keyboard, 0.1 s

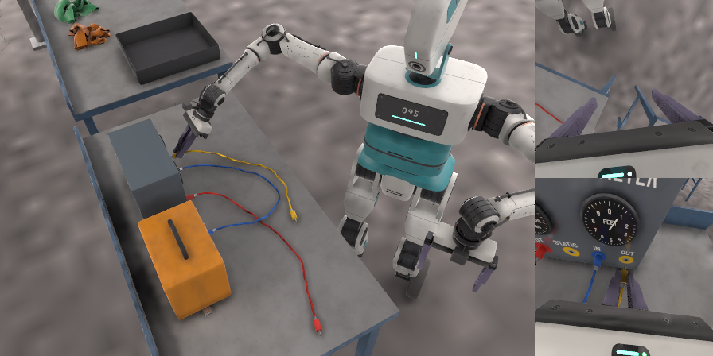R -386 1165 1156, -59 74 -31, -46 0 89, 15. L 409 1051 570, 0 100 0, 88 0 -48, 128. Base. Camera 2093, -4 75 66, 100 5 0

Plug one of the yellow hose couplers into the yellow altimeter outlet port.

R> x15
